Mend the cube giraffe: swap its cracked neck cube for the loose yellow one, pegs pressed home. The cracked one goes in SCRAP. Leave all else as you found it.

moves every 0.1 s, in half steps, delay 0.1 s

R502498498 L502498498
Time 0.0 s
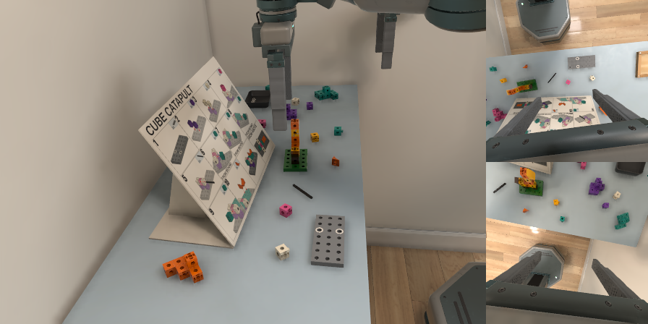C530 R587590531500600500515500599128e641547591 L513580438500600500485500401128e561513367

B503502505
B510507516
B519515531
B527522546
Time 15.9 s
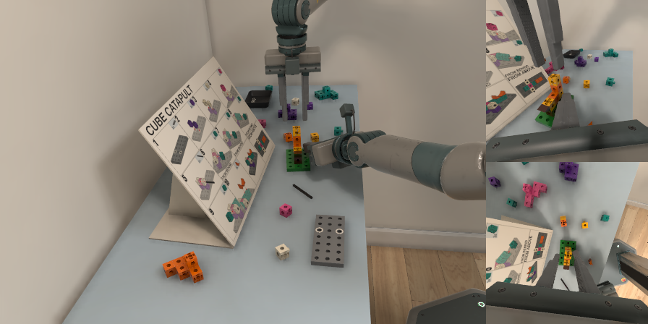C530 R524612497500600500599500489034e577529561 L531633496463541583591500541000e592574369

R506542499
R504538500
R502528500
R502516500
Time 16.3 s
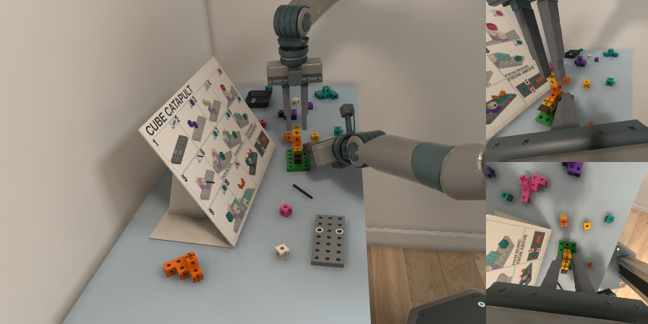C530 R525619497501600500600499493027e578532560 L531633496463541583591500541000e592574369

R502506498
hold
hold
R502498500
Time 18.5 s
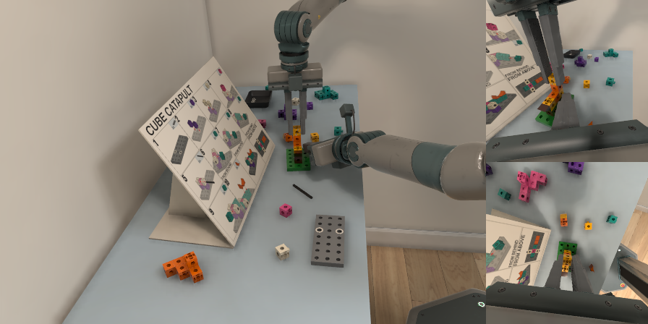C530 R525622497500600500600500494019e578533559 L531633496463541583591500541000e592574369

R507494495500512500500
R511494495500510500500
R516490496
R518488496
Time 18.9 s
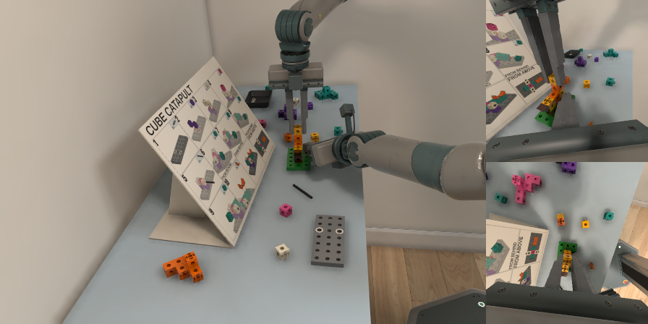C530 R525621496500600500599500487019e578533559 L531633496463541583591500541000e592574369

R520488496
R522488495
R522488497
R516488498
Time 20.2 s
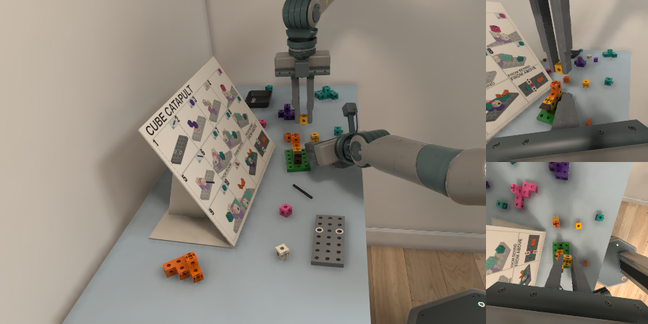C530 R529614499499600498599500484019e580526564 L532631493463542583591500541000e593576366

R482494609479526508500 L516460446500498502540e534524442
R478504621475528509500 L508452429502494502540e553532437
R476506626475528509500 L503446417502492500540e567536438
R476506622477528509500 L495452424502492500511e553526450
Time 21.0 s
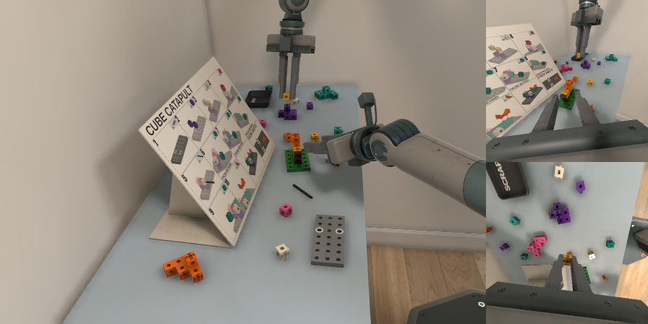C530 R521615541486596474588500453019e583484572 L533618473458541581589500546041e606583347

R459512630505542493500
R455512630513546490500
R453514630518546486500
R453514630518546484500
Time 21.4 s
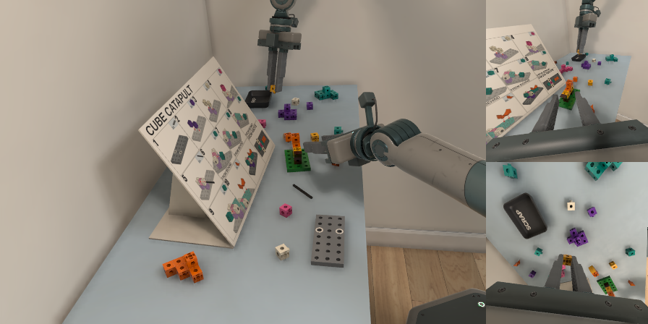C530 R513617565484597480573498432019e584490573 L533618473458541581589500546041e607584346

R454514626516544484500
R461518615514542484500
R467526598513536486500
R476532571511528489500
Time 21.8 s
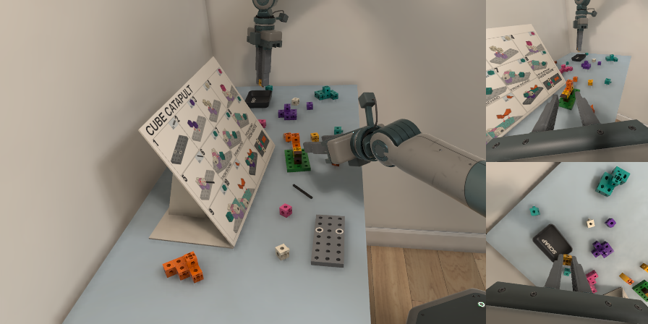C530 R505621587490599492552498415019e582507570 L533618473458541581589500546041e607584346

R486532540507518493500
R496524515506508495500
hold
hold
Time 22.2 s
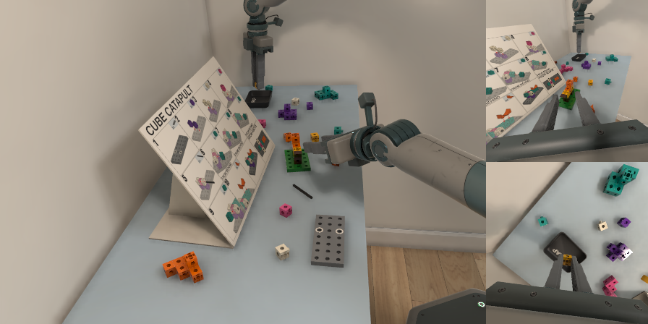C530 R502626595494600496543499410019e575520564 L533618473458541581589500546041e607584346

hold
hold
hold
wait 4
R504504498
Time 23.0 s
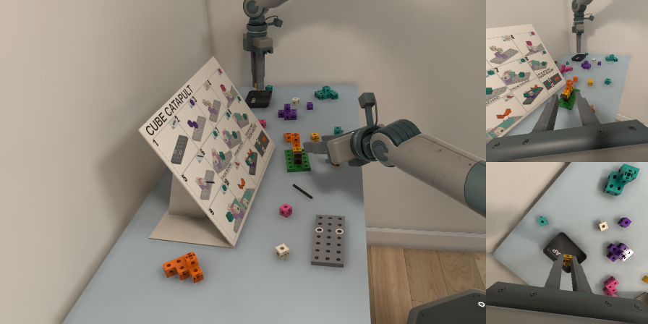C530 R502626595494600497543500410019e575521563 L533618473458541581589500546041e607584346

R502516498
R502532498
R500542498
R502544500
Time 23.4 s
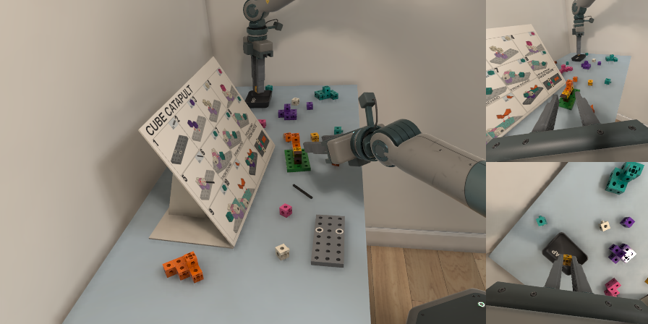C530 R502630595494600496543499410019e574523561 L533618473458541581589500546041e607584346

R502538498
R504524498
R504510498
hold
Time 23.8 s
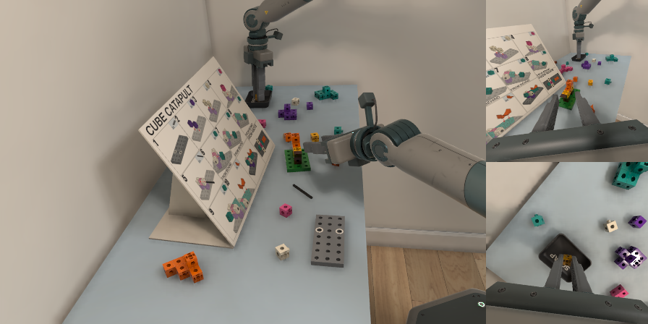C530 R501637595494600496543499410019e570530557 L533618473458541581589500546041e607584346

R504498500500500500519
hold
hold
hold
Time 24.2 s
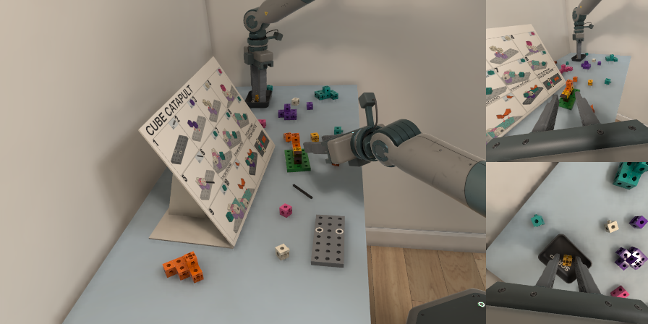C530 R501638595494600496544499410038e569531556 L533618473458541581589500546041e607584346

R504492498
R506476497
R508458497502500500504
R513430490504496498500
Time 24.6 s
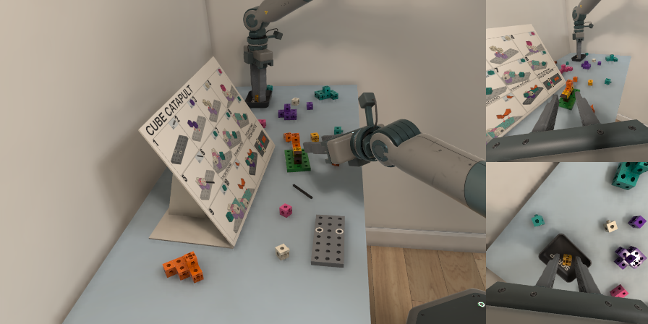C530 R501636595494600497543499410039e570530557 L533618473458541581589500546041e607584346

R524416477507492491500
R542422449515480476500
R559442421522470463500
R571462401531462452500
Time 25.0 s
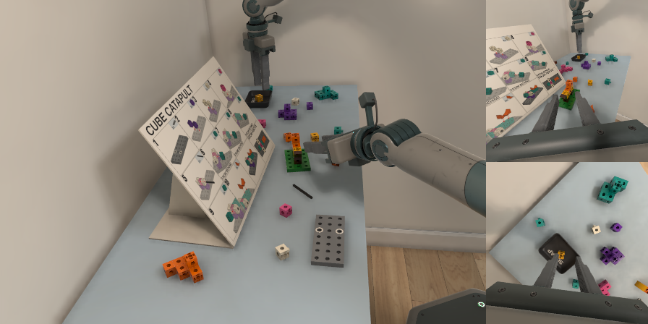C530 R506623589503600503550501414042e576516565 L533618473458541581589500546041e607584346

R574470395536458449500
R574474391543456451500
R572472389543454455500
R563476386537450468500
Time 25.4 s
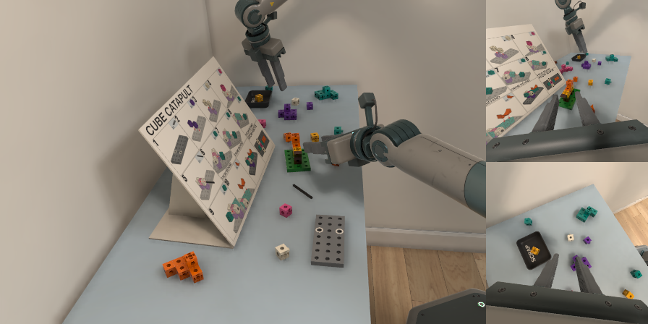C530 R519618571528591530571501430042e574514565 L533618473458541581589500546041e607584346

R557480383524448479500
R551488379511444489500
R548496376500442496500
R546500372494440501500
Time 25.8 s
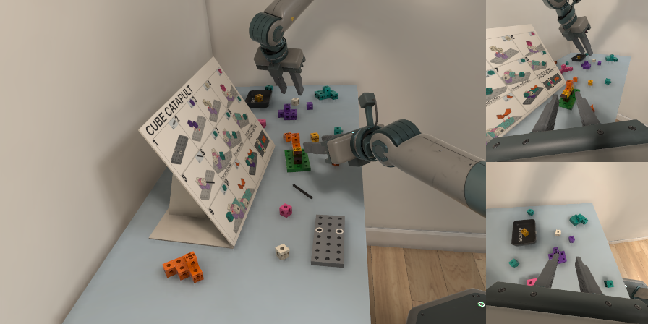C530 R529615550524583551590500457042e572519562 L533618473458541581589500546041e607584346

R544500372492440501500
R542502372492442499500
R540506379492446499500
R533522404492456499500
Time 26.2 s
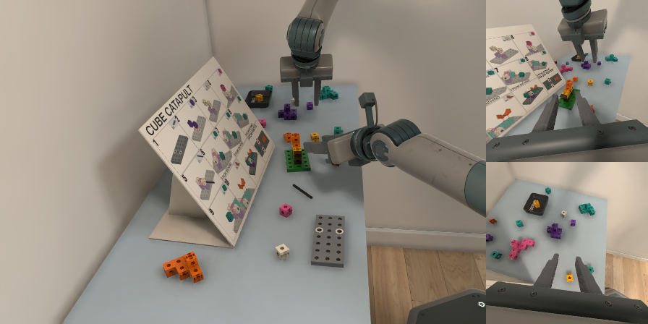C530 R536616527504585553600500493042e572524560 L533618473458541581589500546041e607584346

R524538433494468499500
R514542466
R507538487
R504522498
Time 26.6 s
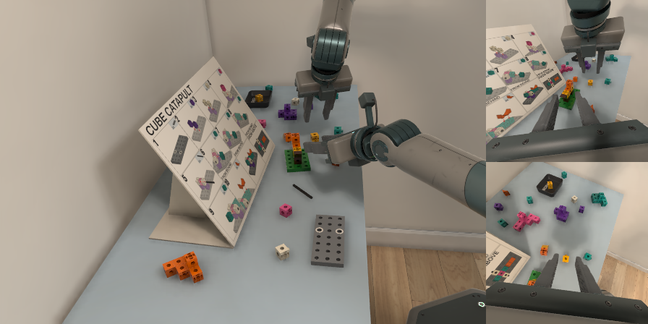C530 R540622516495587550599499512042e571532556 L533618473458541581589500546041e607584346

hold
R502500500500500502500
hold
hold
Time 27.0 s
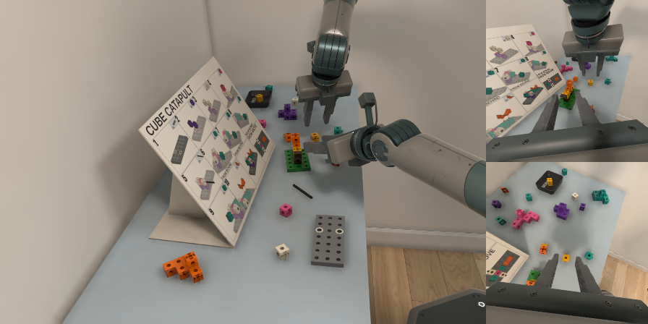C530 R540625516494587550599500511042e571534556 L533618473458541581589500546041e607584346

R502508502500498500494
R500520504
R501538506
R501550506500498500500
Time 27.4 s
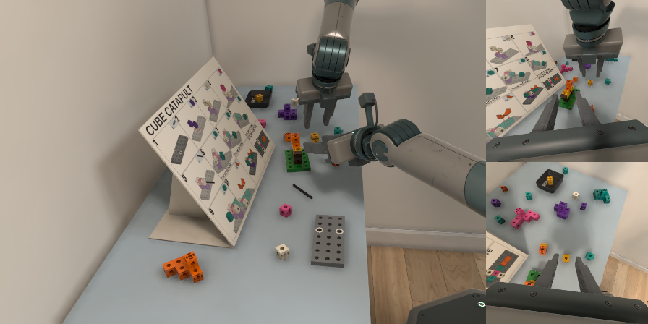C530 R540627517494587550599500512042e572534555 L533618473458541581589500546041e607584346

R502554504
R502546502
R502532500
R502518498
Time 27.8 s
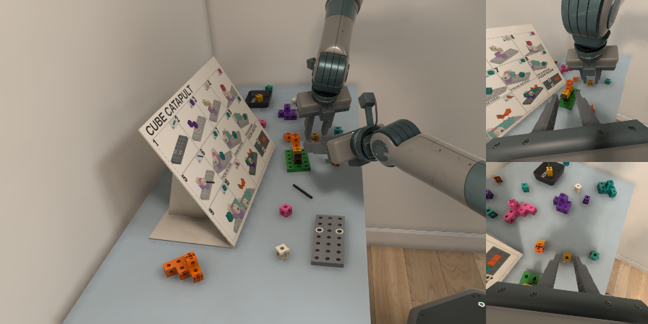C530 R539636518494586550599499513036e572538553 L533618473458541581589500546041e607584346

hold
hold
hold
R502498500500500500464
hold
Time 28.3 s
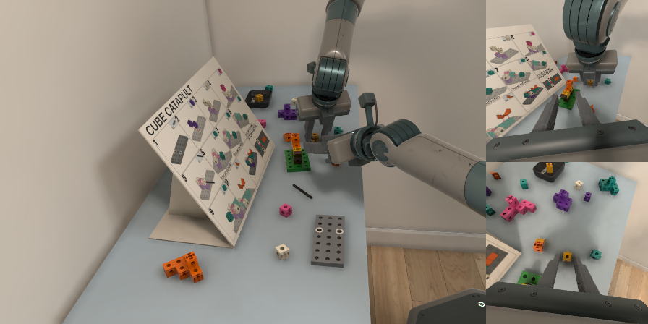C530 R539638518494587550599500513036e573539553 L533618473458541581589500546041e607584346

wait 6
R502498500
hold
hold
R502484500
R502468498496500500500
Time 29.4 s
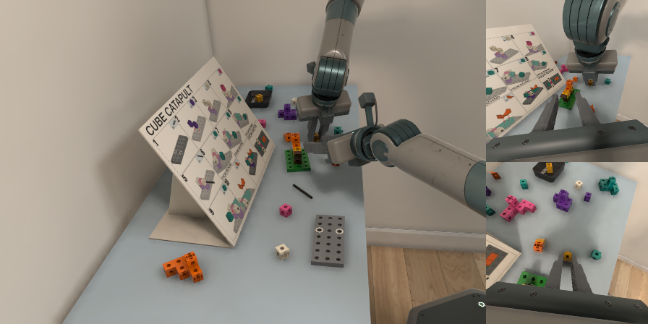C530 R539638518494587550599499513019e573539553 L533618473458541581589500546041e607584346

R502452496484498498500
R505448491467496494500
R507456487448496490500
R508468481432494488500
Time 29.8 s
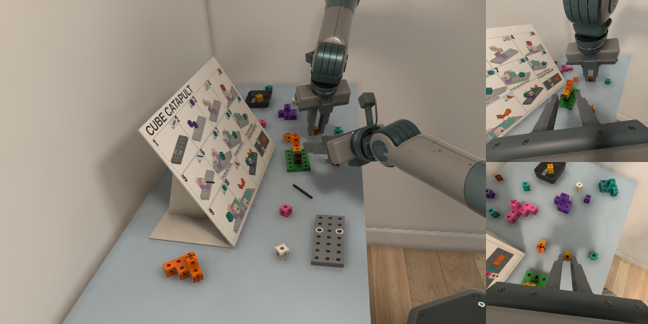C530 R539632517495591542599499514019e574531558 L533618473458541581589500546041e607584346

R509476477424494487500
R509478475422494487500
R503480477428496488500
R502486482439498491500
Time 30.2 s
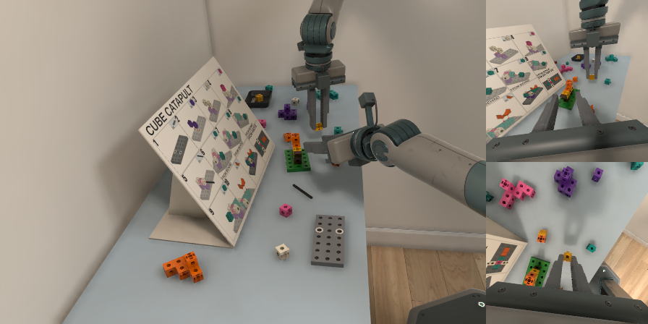C530 R541627514502600501598498519019e580509569 L533618473458541581589500546041e607584346

R500490486445498492500
R505496487451496492500
R503500488450496490500
R504502485450496490500
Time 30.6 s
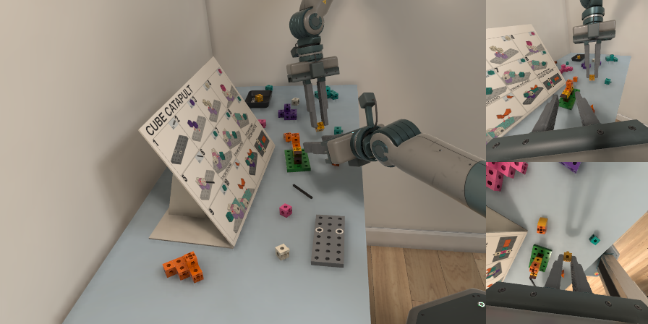C530 R542626511509594466598499522019e582501571 L533618473458541581589500546041e607584346

R506504483444496486500e511566491
R508504483436496485500e514600482
R508510483432496484500
R506516485436496487500
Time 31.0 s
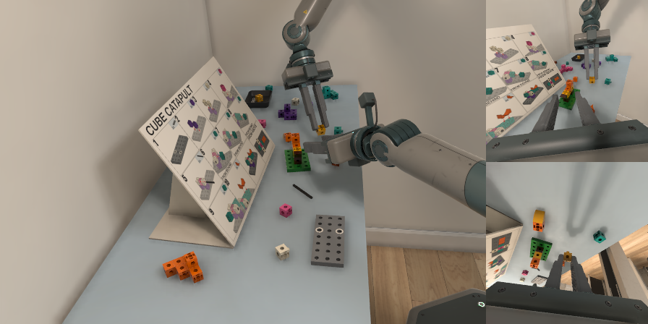C530 R542627509518576438597498525019e584511570 L533618473458541581589500546041e607583346

R505526487453496491500
R505538491473498495500
R503538494490498497500
R504532498
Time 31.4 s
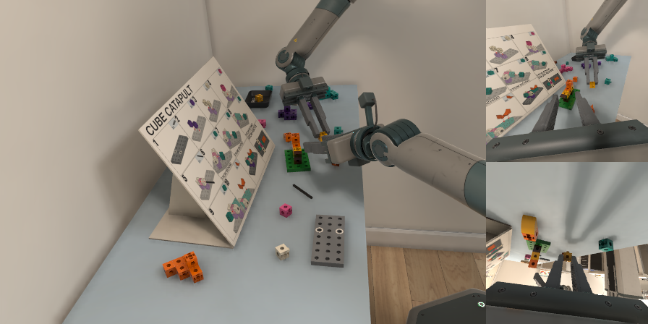C530 R543632507523551417596500527019e584533562 L533618473458541581589500546041e607583346

R504518500
R502508500
R502506500
R502506500502500500519
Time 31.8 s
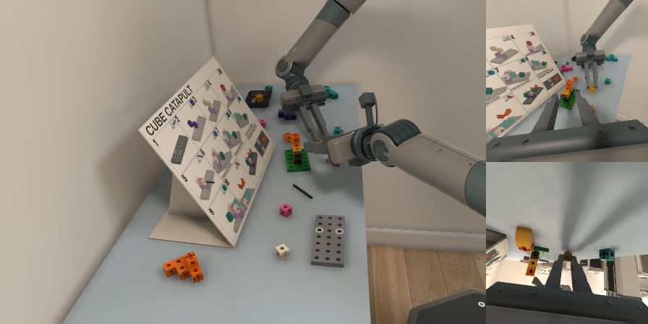C530 R543635507524549416596500527019e583538559 L533618473458541581589500546041e607583346

hold
hold
hold
L504496498
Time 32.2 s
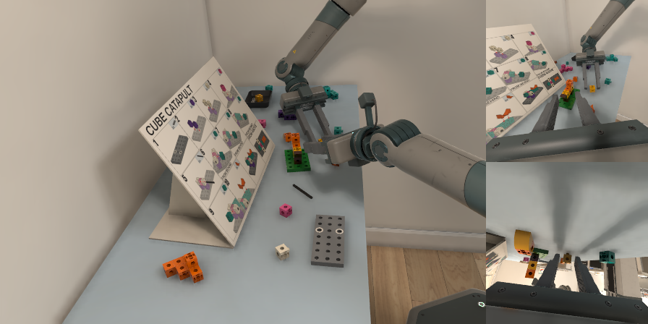C530 R543637507524550417596499527038e583539558 L533618473458541581589500546041e607584346

R502492504
R499484510
R495468523
R492454533500500502503
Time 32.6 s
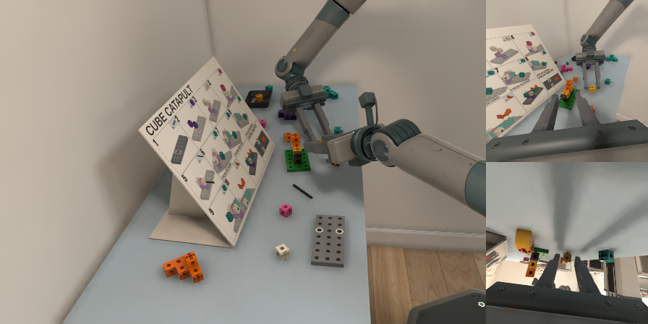C530 R543636508524550417596499528038e583538559 L533618473458541581589500546041e607584346

R482444540508502503500
R475438541521504506500
R462442535537506510500
R455450525552506514500
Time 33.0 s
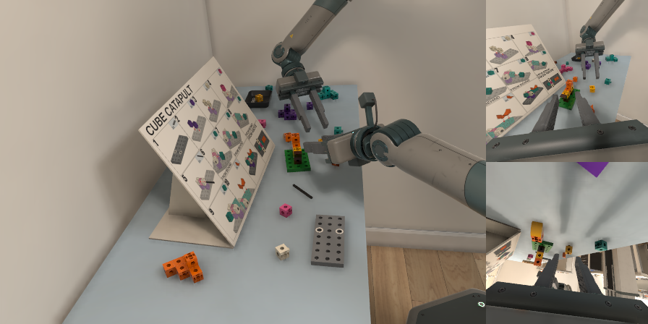C530 R540627515522555419596500526041e584528564 L533618473458541581589500546041e607583346

R448462518562506515500
R444472517568508516500
R443484515568508516500
R446498516564508515500
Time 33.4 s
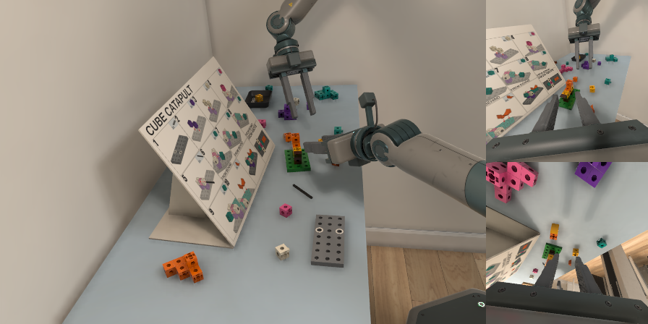C530 R531620519514581443597498523041e582507570 L533618473458541581589500546041e607583346

R451512514556508514500
R463528508544508511500
R476534503529506509500
R490534497515502504500
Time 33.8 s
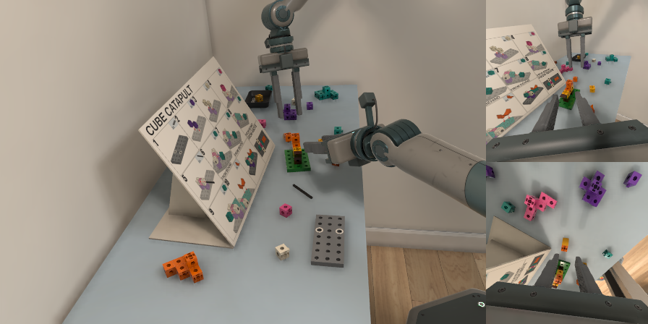C530 R522622521505597475598499518041e580506569 L533618473458541581589500546041e607584346

R498524496
hold
hold
hold
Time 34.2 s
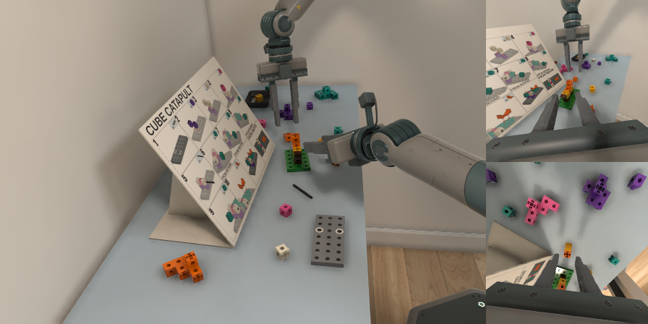C530 R520627521504598481599500517041e579511568 L533618473458541581589500546041e607584346

R504506498500500500493
R506516495
R505532493500502500500e493522491
R505542491
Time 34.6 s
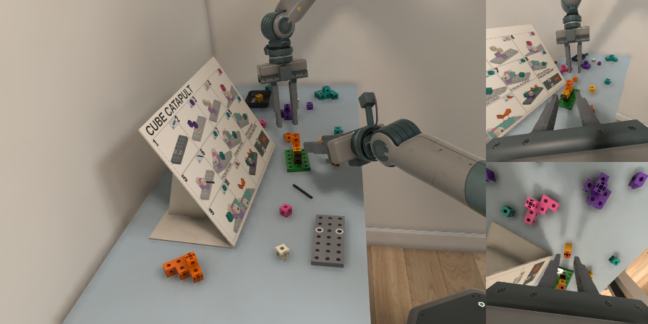C530 R520628521504598481599500517034e578512567 L533618473458541581589500546041e607584346

R503544492
R505538491
R503526494
R504514496
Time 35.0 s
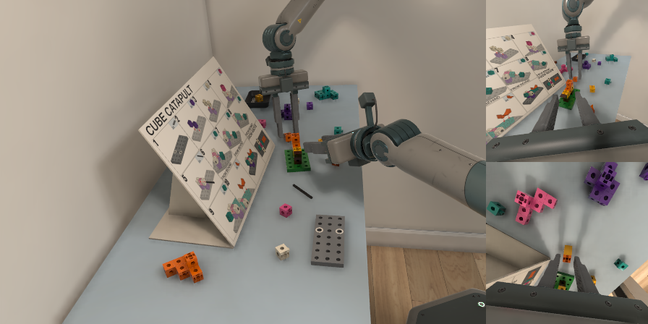C530 R521635520504598481599500516034e577518565 L533618473458541581589500546041e607583346

hold
hold
hold
R502498500502500500466
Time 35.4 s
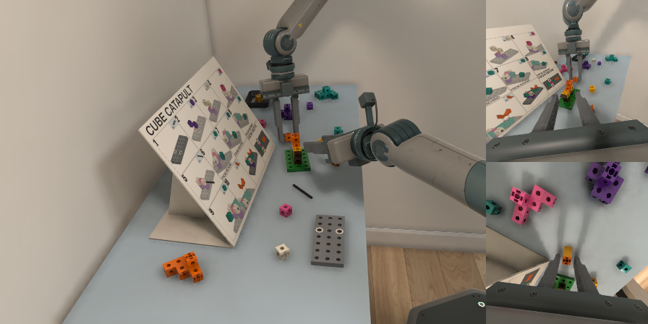C530 R521638519503598481599500516034e577519565 L533618473458541581589500546041e607583346

hold
hold
hold
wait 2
R504482498
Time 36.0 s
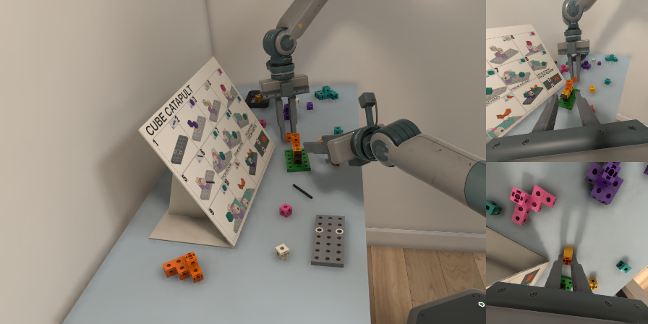C530 R521638519504598482599499516019e577519564 L533618473458541581589500546041e607583346

R506466495
R519446492504496502500
R536436484508494503500
R562440475515490504500
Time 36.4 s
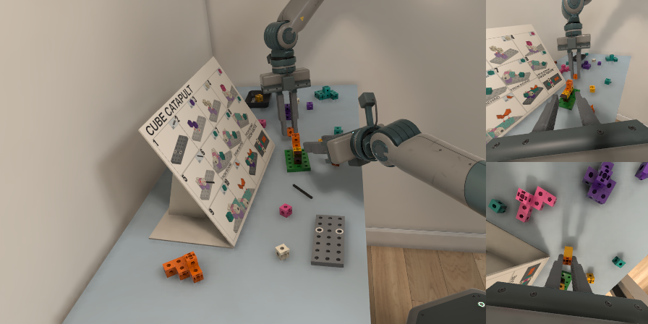C530 R522632518503598483599500517019e577516566 L533618473458541581589500546041e607583346

R581456469519488504500
R587478466519486504500
R577494469519488504500
R558502475514490502500
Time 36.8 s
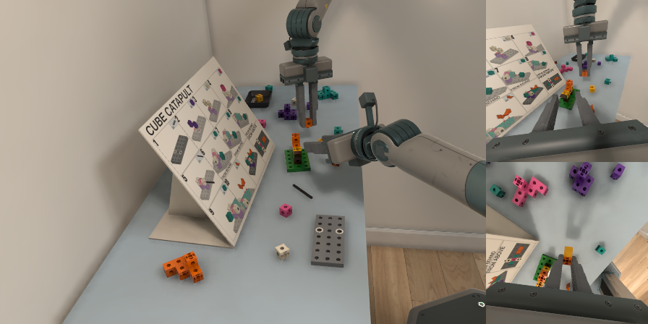C530 R536625513501600494597500524019e580508569 L533618473458541581589500546041e607583346

R540504483510494501500
R523502491
hold
hold
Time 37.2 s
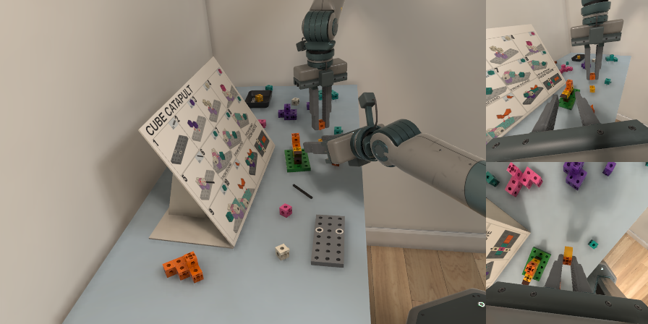C530 R542626511500600500596500528019e580510569 L533618473458541581589500546041e607583346

hold
R503502492
R504506485
R506512479
R508518479
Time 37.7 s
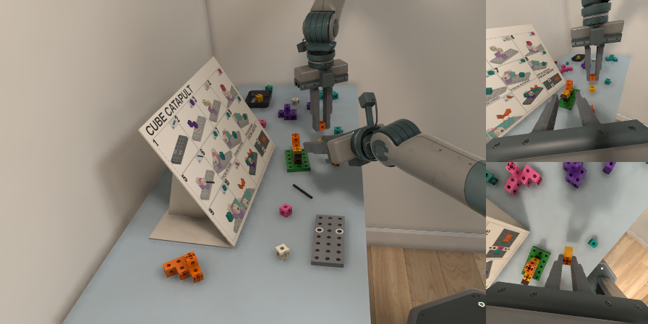C530 R542627510501600500596499528019e580511568 L533618473458541581589500546041e607583346

R508520483
R505520489
R503516494
R504512496
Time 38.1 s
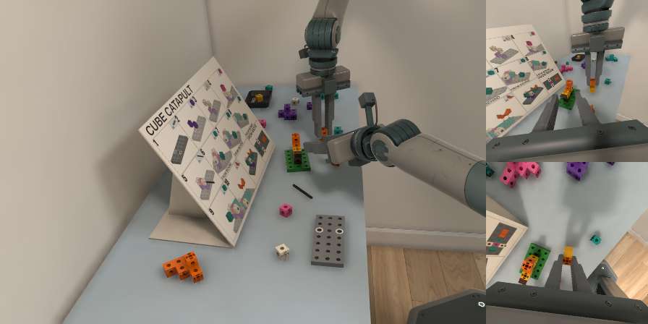C530 R543631507501600500596499528019e580516567 L533618473458541581589500546041e607583346

R504508498
R502504500
R502502500
hold
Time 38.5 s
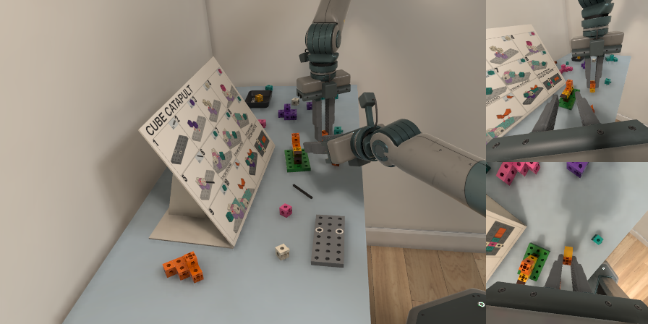C530 R543633506501600500596499528019e580518566 L533618473458541581589500546041e607583346

hold
R502502500
R502506500
R502510500
R502510500
hold
